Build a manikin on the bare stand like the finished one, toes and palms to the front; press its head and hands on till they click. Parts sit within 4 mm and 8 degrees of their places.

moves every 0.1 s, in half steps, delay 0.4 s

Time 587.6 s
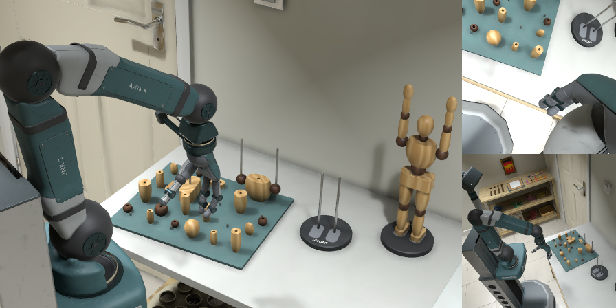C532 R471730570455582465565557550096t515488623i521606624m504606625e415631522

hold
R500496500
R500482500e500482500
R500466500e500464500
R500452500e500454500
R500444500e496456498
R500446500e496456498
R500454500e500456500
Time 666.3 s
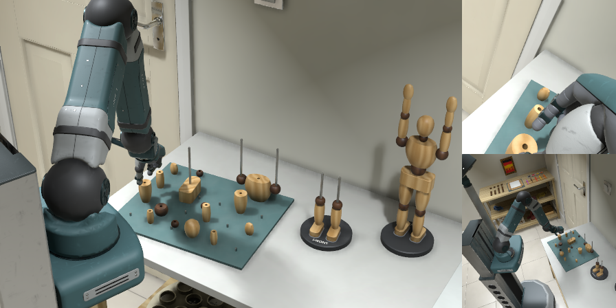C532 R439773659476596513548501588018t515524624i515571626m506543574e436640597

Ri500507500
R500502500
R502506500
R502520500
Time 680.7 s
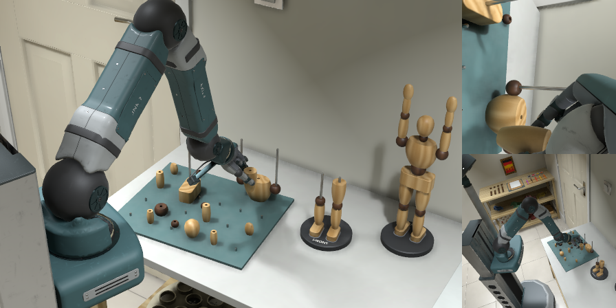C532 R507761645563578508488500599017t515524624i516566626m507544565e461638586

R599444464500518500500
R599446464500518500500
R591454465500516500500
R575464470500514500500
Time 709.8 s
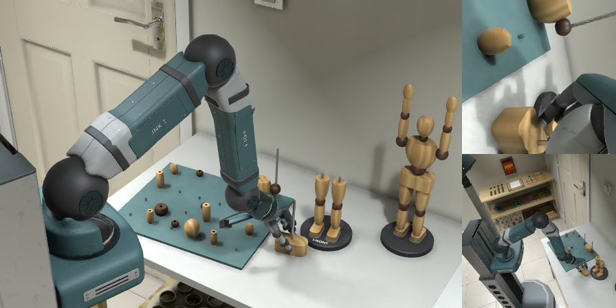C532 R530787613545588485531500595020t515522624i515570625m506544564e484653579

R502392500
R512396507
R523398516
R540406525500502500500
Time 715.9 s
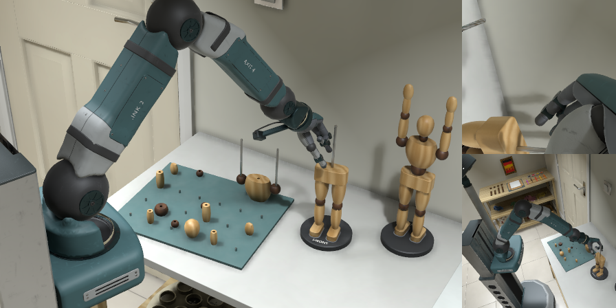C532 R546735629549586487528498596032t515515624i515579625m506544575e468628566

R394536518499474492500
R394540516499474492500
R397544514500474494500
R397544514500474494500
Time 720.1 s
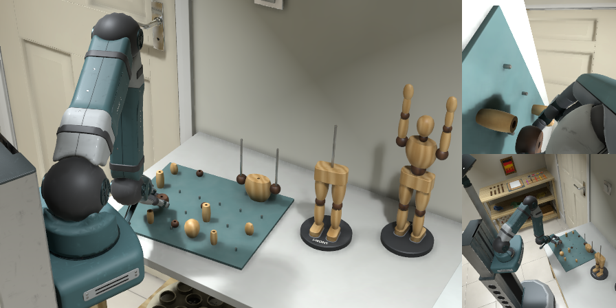C532 R450779645560569541443500582018t515523624i515568625m507544566e437651604

R587424487500520500500
R593430487500522498500
R597434485500522498500
R599440486500522500500
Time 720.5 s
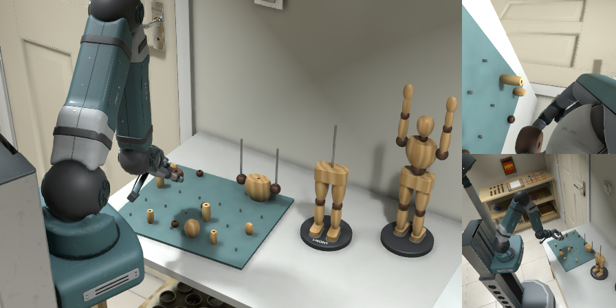C532 R461758643563569535451500587019t515523624i515568625m507545564e441632588

R602444484500522500500
R606446484500522500500
R606448484500522500500
R606448484500522500500
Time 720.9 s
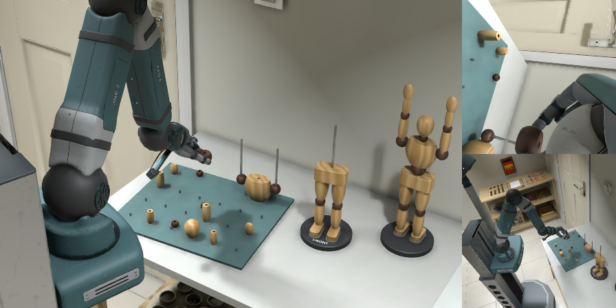C532 R479744640568569526465500594019t515523624i515568625m507545564e444622573

R606448482500520498500
R606450482500520498500
R606448482500520498500
R606448484500518500500
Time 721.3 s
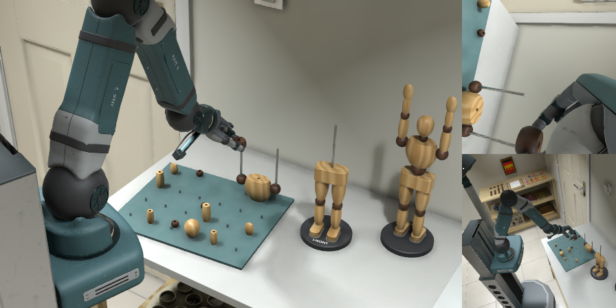C532 R500732637571569514480500598019t515523624i515568625m507545564e447617564

R606450482500518500500
R606452482500516498500
R602454482500516498500
R589460485500514500500
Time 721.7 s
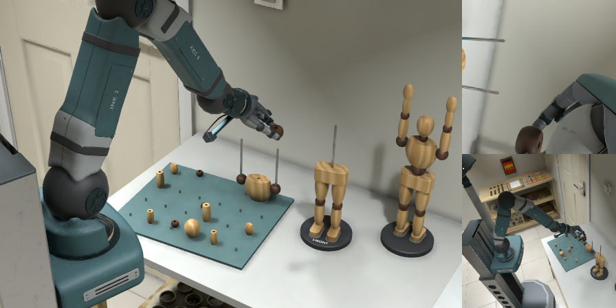C532 R521722633572569504494500600019t515523624i515568625m507545564e450616558

R571472487500510500500
R541492491500506498500
R516508495
R502510498
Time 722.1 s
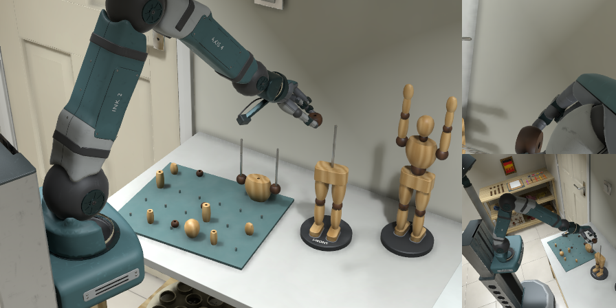C532 R542712630572569496506500600019t515523624i515568625m507545564e455617557

hold
hold
hold
R498504500
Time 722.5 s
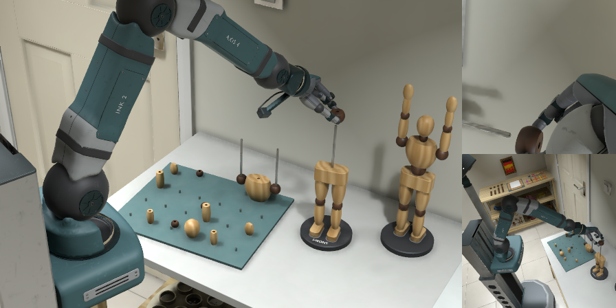C532 R552709628572569492511500599019t515523624i515568625m507545564e458619557

R498508502
R498512502
R500512500500500500500
R502510500
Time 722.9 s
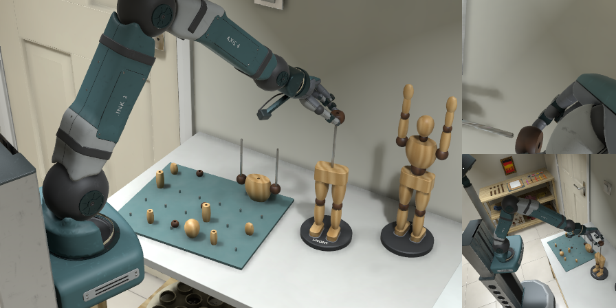C532 R552710628572569492511500599019t515523624i515568625m507545564e458619557

R504508502
R502510502
R500512500
hold
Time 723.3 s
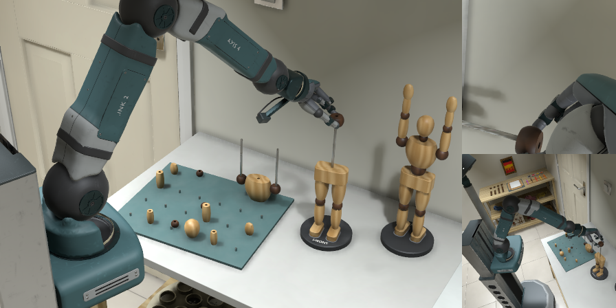C532 R551712628572569492511500599019t515523624i515568625m507545564e459620558

hold
R500500500
hold
R500504500
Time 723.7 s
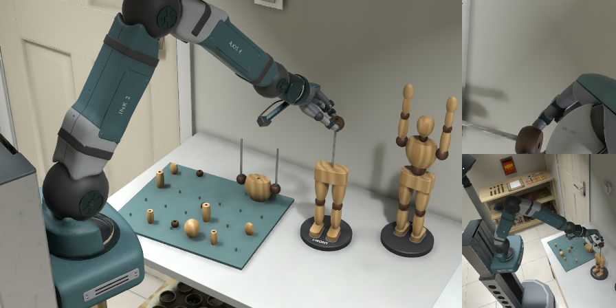C532 R552714628572569492511500599019t515523624i515568625m507545564e460620559

R500522500
R498544500
R500564500
R500574500
R500580498
R498578500
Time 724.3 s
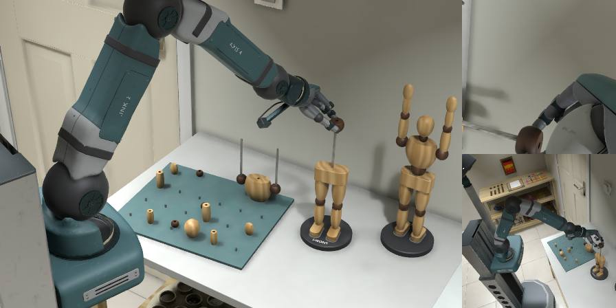C532 R552716628572569492511500599019t515523624i515568625m507545564e461621560

R498564500
R498548500
R500526500
hold
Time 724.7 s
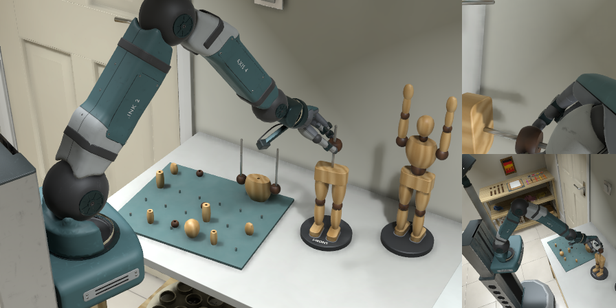C532 R552730628572569492511500599019t515523624i515568625m507545564e467627565

hold
R500498500t500506499i501494499m500500499
R500496500t500502500i500498500
R500492500t500499500i500501500m500500501
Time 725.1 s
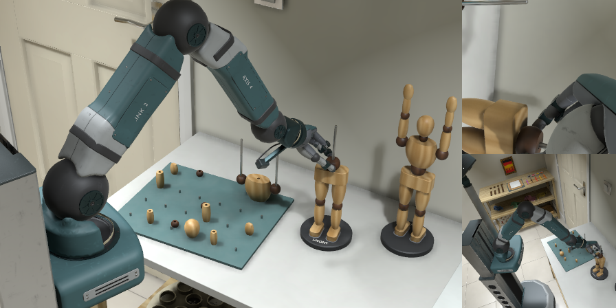C532 R552741628572568492511500599019t515523624i515568625m507545564e472632569

R500486500t500497500i500503500m500500501
R498474502500500502500t500495500i500505500
R494462504t500494500i500507500m500499504
R492458505502500502500t500497500m500499507
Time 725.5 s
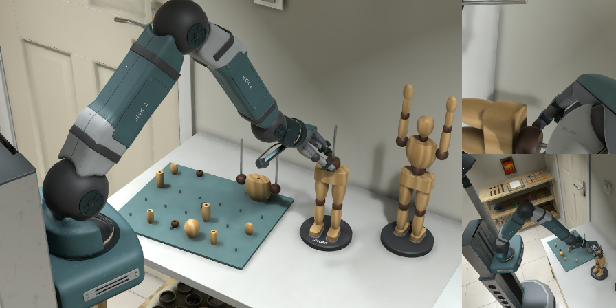C532 R552740628572569492511500599020t514522625i515569625m507545563e472632569

R494460506502500502500t501499500m500499507
R498474504m500500506
R500490502500500502500
Rm500500502
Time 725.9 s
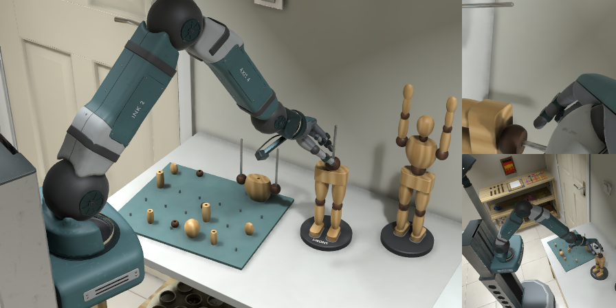C532 R551734629572569492511500599028t514517625i515575625m507544566e469629567

Rm500500501
hold
Rt500497501i501504501m499500505
Rt500488501i502514501m499502521
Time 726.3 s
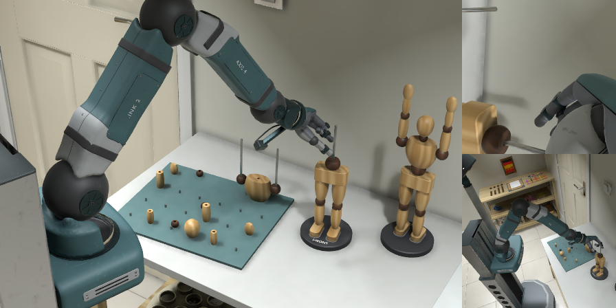C532 R550730629571570492511500599029t515517624i515577625m507544573e467627565

Rt500479500i504520501m498523542
Rt500476498i505520499m498555544
Rt500482497i504515497m499553528
Rt500491498m500538508
Ri501504499m500518500
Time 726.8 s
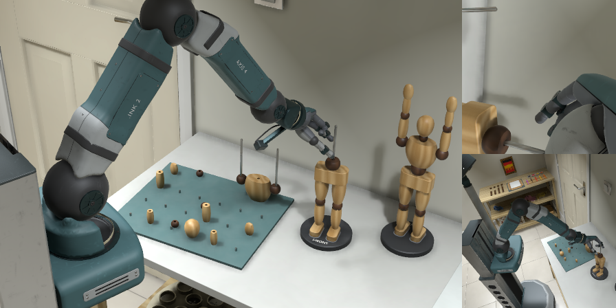C532 R550730629571570492511500599041t515509626i516587627m506543588e467627565

hold
hold
R483506515503502508500t500505501i500495501m500494500
R461512531507504519500t500512501i500485501m500488500
